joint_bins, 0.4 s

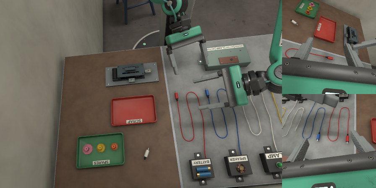R joints 4 8 -66 87 -35 -36 -128, 398 151 121, 66 50 -56, 61 -79 0, 101. L joints -2 17 -2 82 85 -67 100, 505 197 152, 32 -86 -41, -89 -42 19, 74. Torso joints 931. Base. Camera 752 125 691, -33 -17 -93, -31 95 -7

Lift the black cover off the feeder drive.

128 125 127 126 127 126 127 234 128 129 130 127 131 126 126 172 128 123 49 90
